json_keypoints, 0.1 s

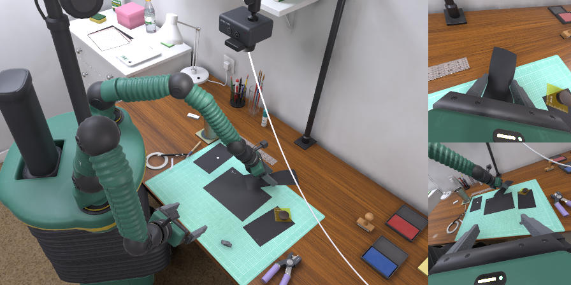R 341 -268 209, 56 61 -56, 67 -73 -14, 110. L 709 19 31, 62 1 -78, 2 -100 0, 60. Base. Camera 301 -983 1223, 11 72 -69, 99 -14 2
{"right": {"points": [273.7, -341.9, 276.1, 297.3, -220.8, 217.9, 384.0, -316.0, 199.9]}, "left": {"points": [634.1, 17.7, 124.5, 709.9, -20.9, 30.8, 708.3, 59.4, 30.9]}, "base": [0.0, 0.0, 0.000]}

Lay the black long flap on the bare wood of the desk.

{"right": {"points": [272.7, -341.6, 276.6, 296.3, -220.5, 218.2, 383.0, -315.8, 200.5]}, "left": {"points": [622.3, 27.5, 154.0, 698.1, -10.8, 60.3, 696.4, 69.0, 60.3]}, "base": [0.2, -0.1, 0.000]}
